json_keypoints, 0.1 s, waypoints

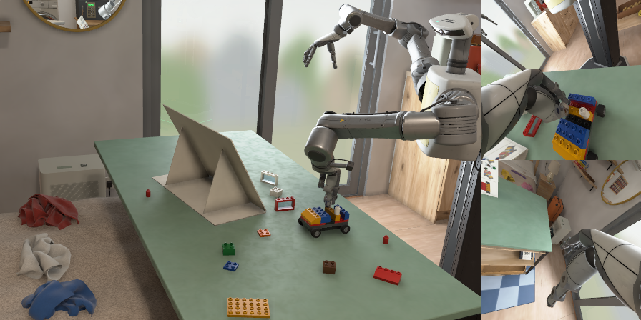R 495 -441 335, 0 0 -100, 100 0 0, 104, tips 9 -10 133, 25 112 135, 7 113 135, -11 113 131. L 439 422 80, 0 -1 -100, 26 97 -1, 6, tips 17 -40 135, 26 -63 136, 7 -61 135, -11 -46 60. Base. Camera 523 1959 749, 12 -93 -34, -99 -14 6
{"right": {"points": [494.6, -440.9, 455.1, 432.7, -440.8, 335.1, 556.4, -440.9, 335.0], "thumb": [8.8, -10.0, 133.1], "index": [24.9, 112.3, 134.9], "middle": [6.5, 112.7, 135.3], "ring": [-11.4, 113.1, 131.3]}, "left": {"points": [439.3, 422.6, 200.2, 442.3, 433.9, 80.1, 435.6, 409.2, 80.3], "thumb": [16.7, -39.9, 134.8], "index": [26.2, -62.7, 136.3], "middle": [6.8, -60.8, 134.9], "ring": [-10.7, -46.2, 60.2]}, "base": [0.0, 0.0, 0.000]}

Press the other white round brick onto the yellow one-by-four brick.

{"right": {"points": [495.5, -440.5, 454.1, 433.8, -440.5, 334.0, 557.5, -440.4, 334.1], "thumb": [8.8, -9.9, 133.1], "index": [24.9, 112.2, 134.9], "ring": [-11.4, 113.0, 131.4]}, "left": {"points": [439.3, 422.9, 197.1, 441.6, 431.6, 77.1, 436.4, 412.2, 77.2], "thumb": [18.7, -58.5, 128.4], "index": [22.8, -48.8, 131.3], "middle": [6.8, -56.6, 133.1], "ring": [-10.7, -46.3, 60.1]}, "base": [0.1, 0.2, 0.000]}
